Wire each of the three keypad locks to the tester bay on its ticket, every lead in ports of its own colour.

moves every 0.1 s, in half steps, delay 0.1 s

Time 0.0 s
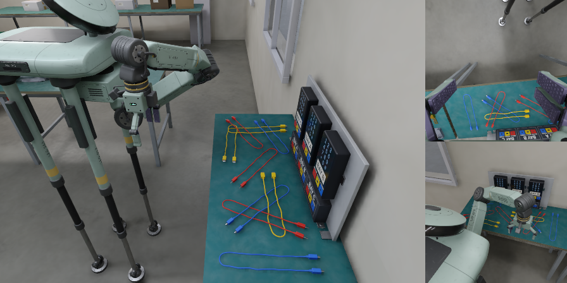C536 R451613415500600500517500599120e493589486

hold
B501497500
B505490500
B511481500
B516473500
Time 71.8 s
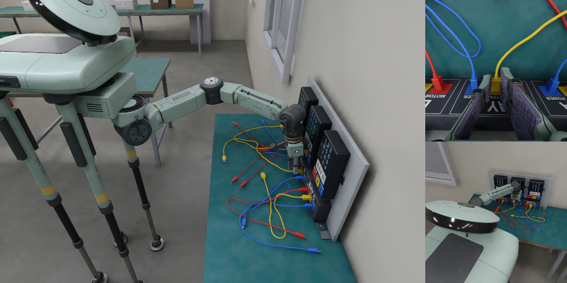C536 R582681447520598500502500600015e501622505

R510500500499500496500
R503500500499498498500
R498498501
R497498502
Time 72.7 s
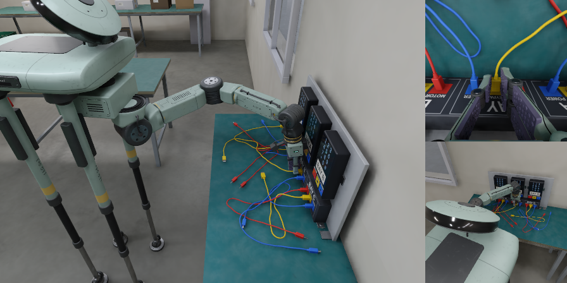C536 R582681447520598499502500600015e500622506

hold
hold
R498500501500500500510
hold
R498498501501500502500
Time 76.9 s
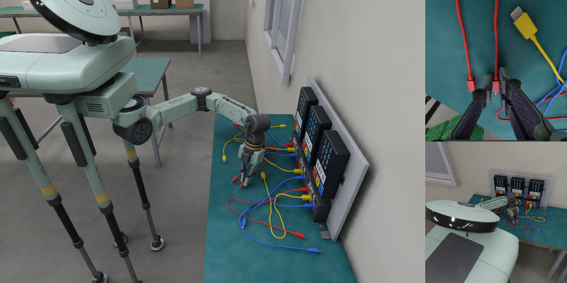C536 R532689440486598485576501435011e488640522

R500500500500498500500
R503492500500488500500
R507480502500476500500e493484508
R517468510500448500500e487474512
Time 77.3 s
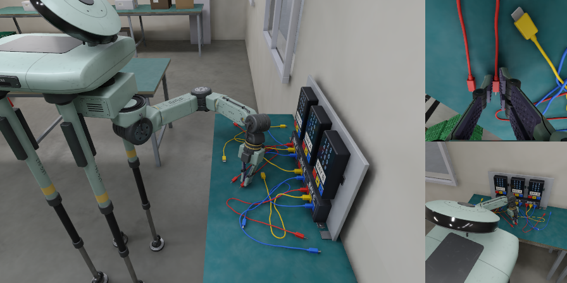C536 R533688440487598484580501439011e488639523

R532458516500422500500e484468519
R551452524500406500500e484464515
R563450528500402500500e490462507
R574454532500400500500e497458500
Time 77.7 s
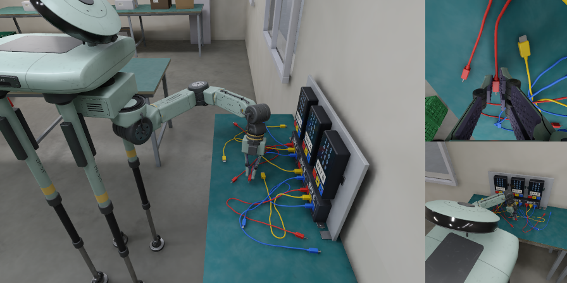C536 R540679444497598480600501490011e485632525

R581458535502398499500e502454493
R582470533502400499500e509460488
R585478534502398499500e516468481
R583496531500396500500e521470474
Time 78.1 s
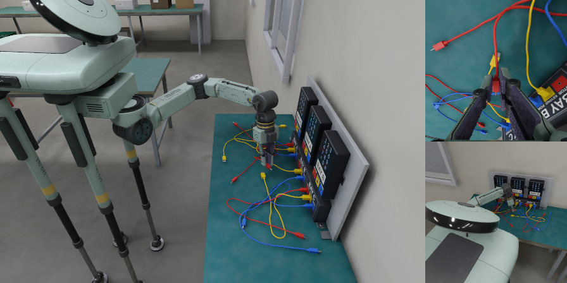C536 R557671451511598484581501559011e487623523

R577514530502396499500
R564534522502406499500
R551546514502418499500
R533546508502444499500e520508480
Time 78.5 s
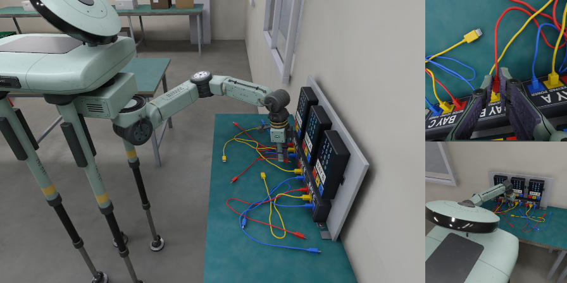C536 R572675457519598495524501597011e492622517

R522534503502470499500e514502485
R510516500e505500494
R503506500500498500500e502504499
hold
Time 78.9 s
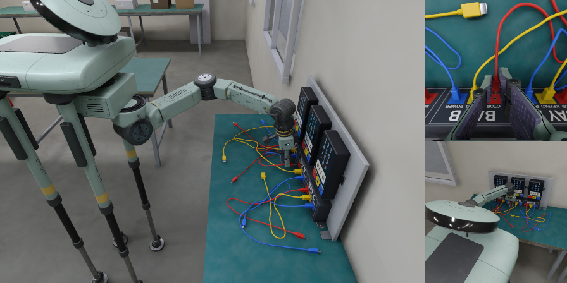C536 R576681457520598499504500600011e494622515

hold
R508500497500496500500
R516500495500492500500
R526500495500492500500
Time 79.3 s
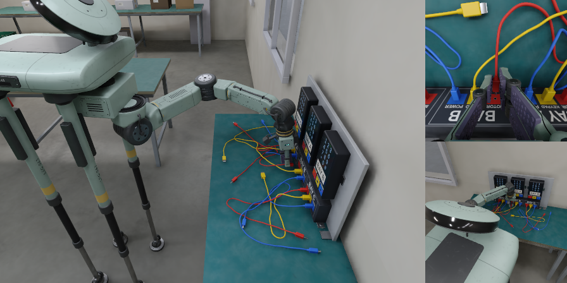C536 R577681457520598500502500600011e495623514

R530498497
R532498499499500496500
R530500500500500493500
R524500499500500490500
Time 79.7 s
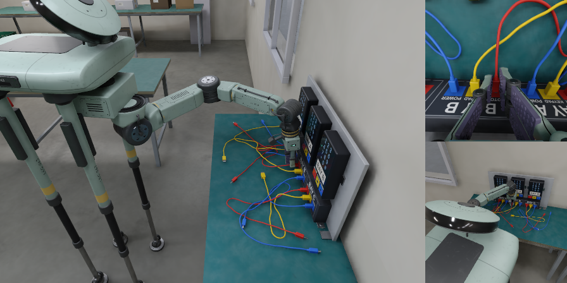C536 R581681456519598500500500600011e498624510

hold
R508498501499500496500
R501498502499500498500
R496498501
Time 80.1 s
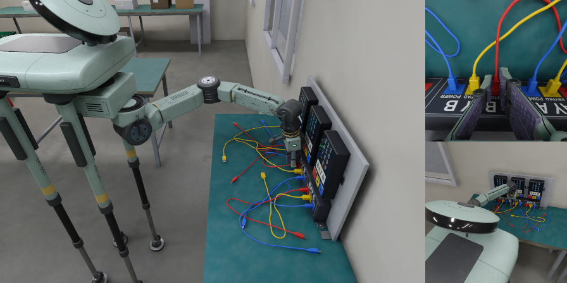C536 R582681456520598500500500600011e498624511

R494496499
R494496499500500500500
hold
hold
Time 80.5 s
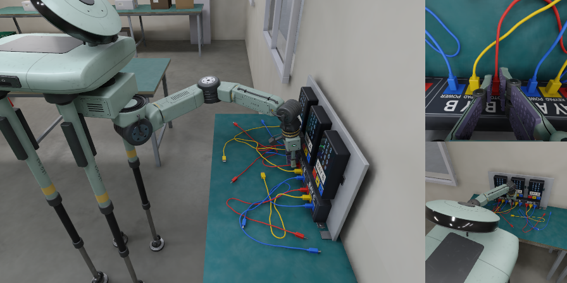C536 R582681456520598500500500600011e497624511

R500498500500500500500
hold
hold
hold
R497498500500500500510
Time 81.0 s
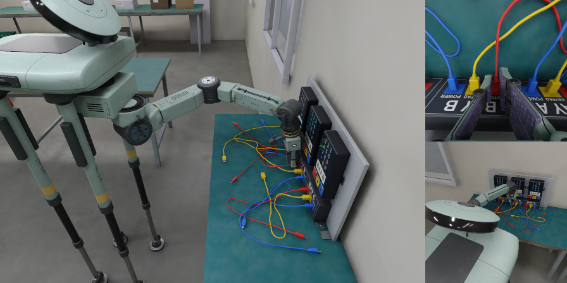C536 R582681456520598500500500600011e497624511

R496496501
R494496499
R497498500
hold
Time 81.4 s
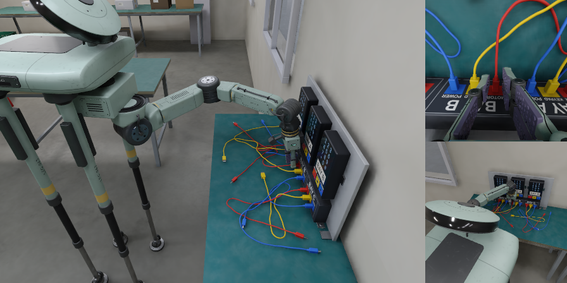C536 R581680456520598500500500600021e497624511

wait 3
R497496500500496500500
R490484500500488500500
R478470497500468500500
R462464489500436500500e495464496
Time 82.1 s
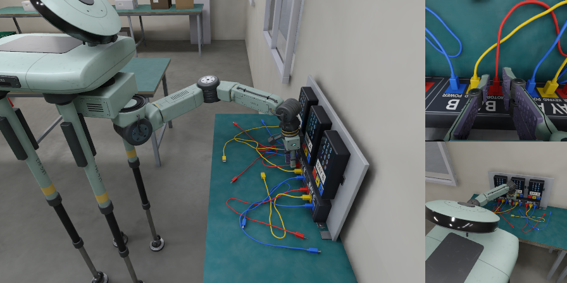C536 R580678456520598501494500600021e496622512

R447470479500412500505e499458488
R434484475501398502500e502466486
R426500471501390502500e507476482
R422516469500388500500e510484480
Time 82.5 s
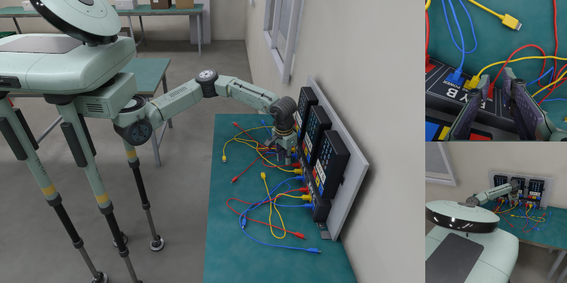C536 R568673452516598513437500577026e497615509

R426526471500390500500e510492483
R438526474500398500500e511500484
R453526480500412503500e512504483
R474522489500442503500
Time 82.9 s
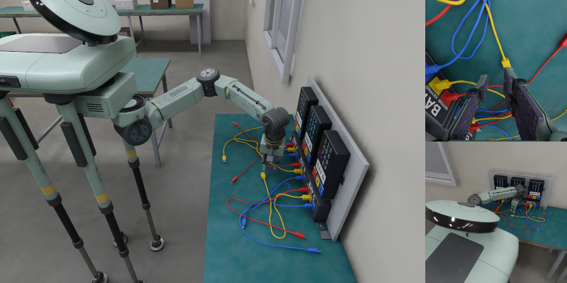C536 R554678446503598521401500514026e499614506

R488518494500468500500
R496508498500486500500
hold
hold
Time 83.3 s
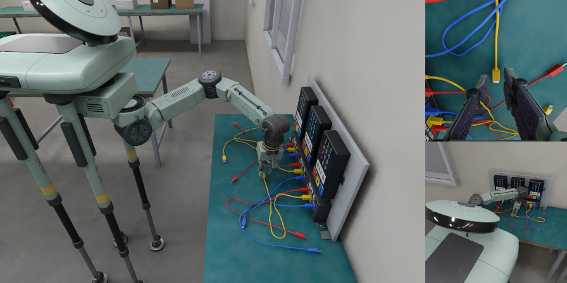C536 R552681445498598521400500492026e499615505

hold
R501514502
R500526503
R500534503
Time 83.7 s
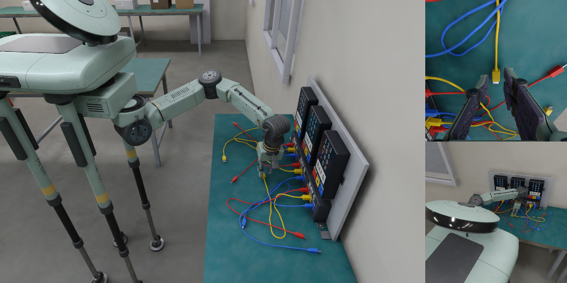C536 R552683446498598521400500492026e500616505

R500534503500502500500
R500526500
R500516500500500500474
hold
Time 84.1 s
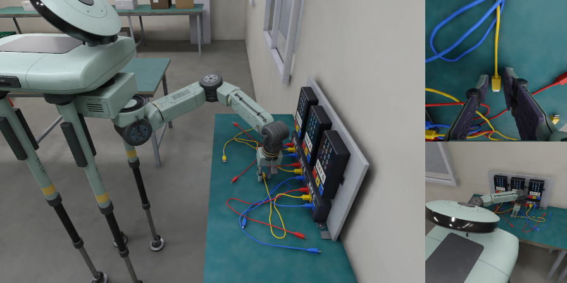C536 R552688446498598521400499493026e500619506

hold
R500500500
hold
hold
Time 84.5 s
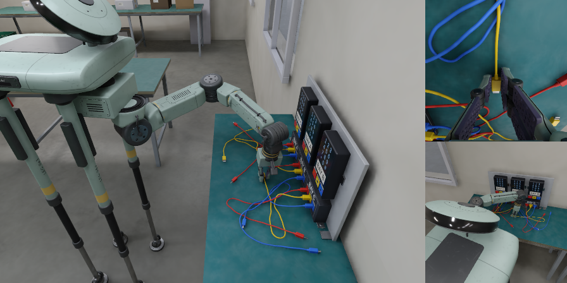C536 R552689446498598521400499493015e500620506

hold
hold
R500498500500502500500
R500484503500506500500
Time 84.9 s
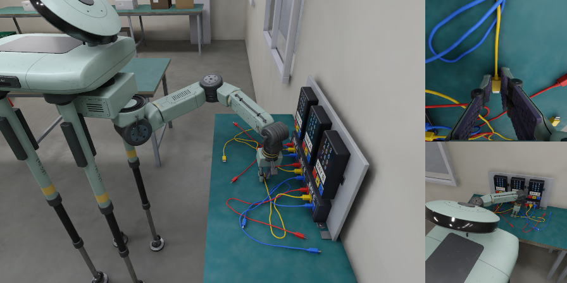C536 R552689446498598521400499493015e500620506

R500466507500516500500e490478507
R506440525500540500500e477468522
R515424544500566500500e465460534
R526420565500580500500e455468546
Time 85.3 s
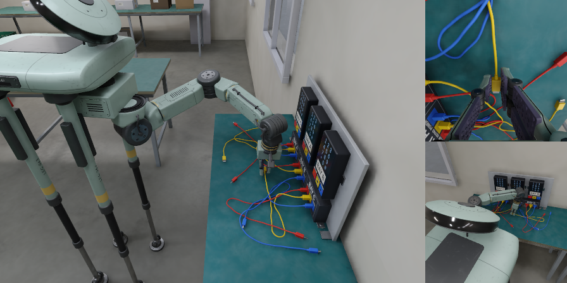C536 R553680449502598521401500513015e498616508

R537422580500588500500e449480553
R547432590500590500500e451492552
R553440591500590500500e456500545
R555448591500592500500e465506536
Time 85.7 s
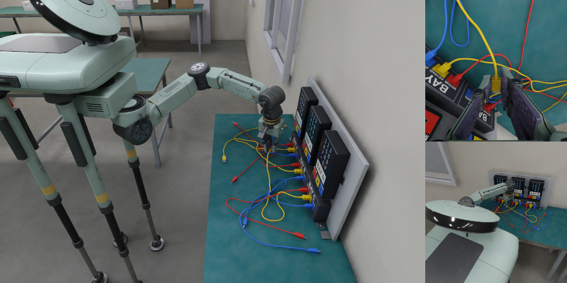C536 R562663468515598513433500574015e486611520

R558454591500592500500e473510528
R555466581502588499500e488516517
R550474567502582499500e496514508
R540486543502560499500
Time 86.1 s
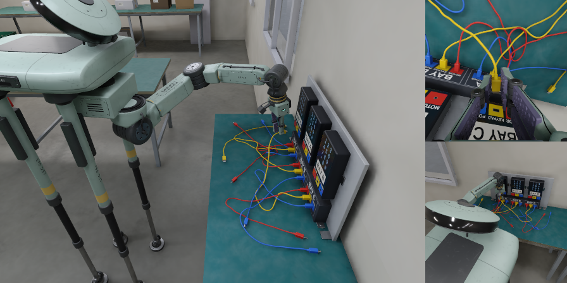C536 R573655485520598502488500599015e483614524

R528496521502534499500
R515502506502516499500
hold
hold
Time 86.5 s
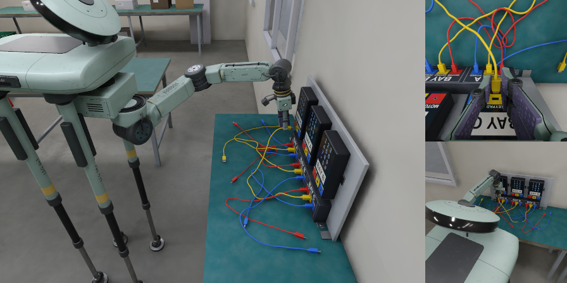C536 R577655488520598499504500600015e484615523

hold
R510500497500496500500
R519500496500494500500
R522500496
